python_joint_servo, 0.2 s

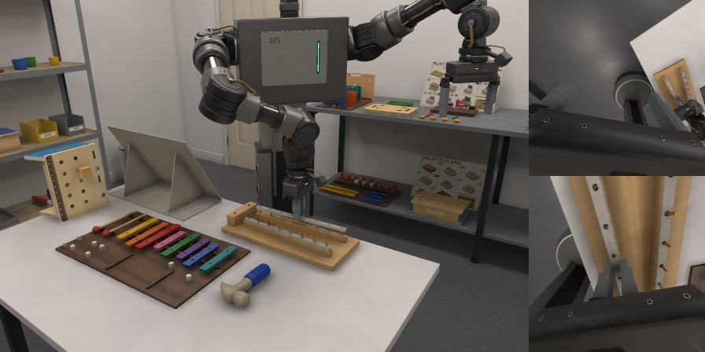R joints 77 2 -114 103 -68 -18 -39, 378 -38 69, 0 0 -100, 75 -66 0, 13. L joints 129 38 -130 97 -72 28 143, 536 353 401, 0 0 -100, 0 -100 0, 110. Torso joints 816. Base. Camera 1507 -284 643, -93 12 -36, 14 99 -3
right.servo_j([1.343, 0.041, -1.998, 1.797, -1.191, -0.319, -0.681])
right.gripper.move(0.013)
left.servo_j([2.258, 0.655, -2.274, 1.697, -1.263, 0.493, 2.498])
left.gripper.move(0.110)
torso.move(0.816)
base.move(0.000, 0.000, 0.000)

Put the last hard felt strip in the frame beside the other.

right.servo_j([1.331, 0.041, -2.004, 1.782, -1.181, -0.326, -0.696])
right.gripper.move(0.000)
